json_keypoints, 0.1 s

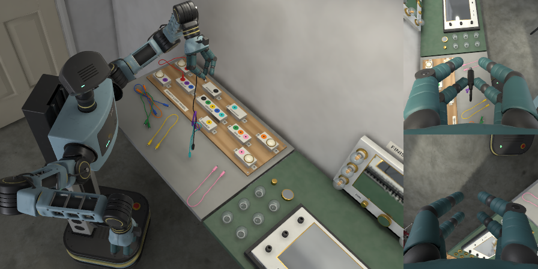R 322 -458 389, 0 0 -100, 0 100 0, 20, tips 19 -18 131, 19 18 131, -19 18 131, -19 -18 131. L 457 146 563, 44 -46 -77, -73 -68 -1, 22, tips 19 19 131, 19 -19 131, -19 -11 130, -19 12 130. Base. Camera 539 -867 1500, -4 62 -79, 99 16 7
{"right": {"points": [322.4, -458.7, 509.3, 322.2, -478.5, 389.3, 322.2, -438.4, 389.3], "thumb": [18.6, -17.9, 131.3], "index": [18.6, 18.3, 131.2], "middle": [-18.6, 18.3, 131.2], "ring": [-18.6, -18.3, 131.2]}, "left": {"points": [404.1, 202.1, 655.1, 442.0, 132.2, 562.8, 472.3, 160.7, 563.0], "thumb": [18.6, 18.8, 131.2], "index": [18.6, -19.0, 131.2], "middle": [-18.6, -11.2, 129.5], "ring": [-18.6, 11.8, 129.5]}, "base": [0.0, 0.0, 0.000]}

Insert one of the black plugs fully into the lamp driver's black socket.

{"right": {"points": [322.3, -458.6, 509.2, 322.1, -478.6, 389.2, 322.1, -438.5, 389.3], "thumb": [18.6, -18.1, 131.3], "index": [18.6, 18.6, 131.4], "middle": [-18.6, 18.6, 131.4], "ring": [-18.6, -18.6, 131.4]}, "left": {"points": [378.7, 225.1, 625.2, 398.8, 159.1, 524.8, 433.0, 182.3, 524.9], "thumb": [18.6, 18.1, 131.2], "index": [18.6, -18.4, 130.9], "middle": [-18.6, 5.4, 121.8], "ring": [-18.6, -4.7, 121.7]}}
